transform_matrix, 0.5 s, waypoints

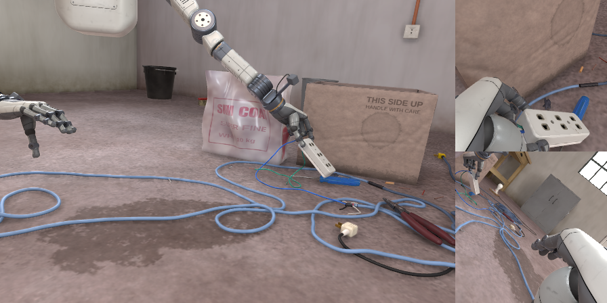R 422 -61 121, 28 53 -80, 28 75 60, 96, tips 15 -12 123, 21 106 124, 4 106 125, -13 107 122, -28 104 102. L 374 634 112, 44 28 -85, 52 -86 -1, 23, tips 17 -25 124, 13 -81 125, 6 -45 63, -10 -43 56, -22 -42 51. Camera 1246 157 329, -93 25 -26, 24 97 7
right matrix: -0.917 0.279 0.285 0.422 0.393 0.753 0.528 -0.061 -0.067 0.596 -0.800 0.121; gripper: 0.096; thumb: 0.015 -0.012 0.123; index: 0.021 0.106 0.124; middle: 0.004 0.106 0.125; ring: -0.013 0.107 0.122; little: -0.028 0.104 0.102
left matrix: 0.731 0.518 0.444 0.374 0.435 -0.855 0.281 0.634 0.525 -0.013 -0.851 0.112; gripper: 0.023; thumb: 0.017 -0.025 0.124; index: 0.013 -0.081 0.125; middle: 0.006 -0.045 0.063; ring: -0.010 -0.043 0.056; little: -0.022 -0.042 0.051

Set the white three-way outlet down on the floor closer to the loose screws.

left matrix: 0.744 0.583 0.326 0.375 0.540 -0.812 0.220 0.593 0.393 0.012 -0.919 0.120; gripper: 0.007; thumb: 0.019 -0.061 0.109; index: 0.019 -0.042 0.114; little: -0.021 -0.042 0.051
